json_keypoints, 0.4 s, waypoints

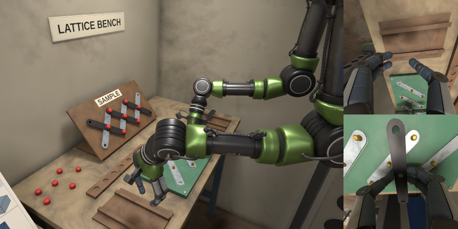R 388 -62 49, 1 -4 -100, 8 -100 4, 24, tips 0 -21 145, 12 20 146, -12 20 146. L 374 304 95, -1 0 -100, 98 -21 -1, 35, tips 0 26 145, 12 -26 147, -12 -26 146. Base. Camera 119 702 613, 39 -79 -47, -88 -46 5
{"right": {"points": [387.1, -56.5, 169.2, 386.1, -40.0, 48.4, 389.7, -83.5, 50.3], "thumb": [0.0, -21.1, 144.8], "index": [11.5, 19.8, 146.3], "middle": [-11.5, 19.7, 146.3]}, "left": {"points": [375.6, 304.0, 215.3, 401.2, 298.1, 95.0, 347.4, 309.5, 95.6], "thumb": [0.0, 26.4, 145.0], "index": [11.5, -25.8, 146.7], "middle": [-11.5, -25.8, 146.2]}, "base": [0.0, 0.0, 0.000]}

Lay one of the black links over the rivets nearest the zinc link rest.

{"right": {"points": [399.4, 58.8, 167.1, 392.5, 66.9, 46.7, 410.6, 44.1, 47.6], "thumb": [0.0, -14.3, 142.8], "index": [11.5, 13.0, 144.3], "middle": [-11.5, 13.0, 144.3]}, "left": {"points": [375.7, 304.2, 215.1, 401.3, 298.3, 94.8, 347.5, 309.6, 95.4], "index": [11.5, -25.9, 146.8], "middle": [-11.5, -25.9, 146.1]}, "base": [0.0, -0.1, 0.000]}
